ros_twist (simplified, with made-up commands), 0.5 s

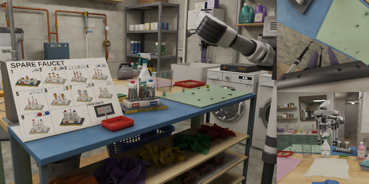R 551 88 1106, -1 0 -100, 75 -66 -1, 32. Base. Camera -339 1082 1208, 82 -54 -21, -55 -84 1

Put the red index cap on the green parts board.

twist: {linear: {x: 0.084, y: 0.224, z: -0.016}, angular: {x: -0.01, y: 0.00, z: 0.40}}
gripper: {position: 0.032}
cmd_vel: {linear: {x: 0.000, y: 0.000}, angular: {z: 0.000}}
